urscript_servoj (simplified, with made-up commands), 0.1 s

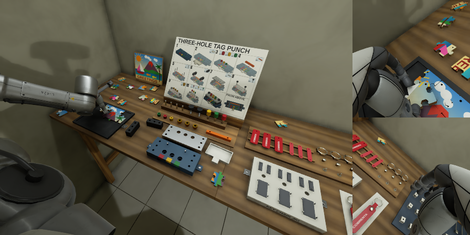R joints 49 116 -53 117 -79 42 -165, 479 -427 1049, 0 0 -100, 99 14 0, 104, tips 9 -10 133, 25 112 135, 7 113 135, -11 113 131. L joints 45 103 -82 114 41 -55 131, 508 663 878, 19 -5 -98, -27 -96 0, 21, tips 15 -24 123, 18 -74 124, 7 -48 68, -11 -46 60. Torso joints 677. Base. Head 28 42. Camera 127 39 1383, 66 35 -67, 47 -88 0
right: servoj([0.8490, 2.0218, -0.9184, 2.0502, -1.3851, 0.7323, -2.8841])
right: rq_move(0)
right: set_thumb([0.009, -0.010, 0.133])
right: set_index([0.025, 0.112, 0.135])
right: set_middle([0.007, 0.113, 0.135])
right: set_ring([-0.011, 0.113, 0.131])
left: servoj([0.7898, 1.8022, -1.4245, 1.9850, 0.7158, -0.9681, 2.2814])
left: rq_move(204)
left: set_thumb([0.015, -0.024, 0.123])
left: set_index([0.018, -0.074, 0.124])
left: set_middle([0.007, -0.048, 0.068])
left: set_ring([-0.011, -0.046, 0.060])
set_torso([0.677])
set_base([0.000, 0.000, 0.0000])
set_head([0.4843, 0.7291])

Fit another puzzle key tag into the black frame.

left: servoj([0.7926, 1.7720, -1.4082, 1.9755, 0.7854, -1.1154, 2.4327])
left: rq_move(241)
left: set_thumb([0.015, -0.035, 0.120])
left: set_index([0.019, -0.063, 0.120])
set_base([0.000, 0.000, 0.0005])
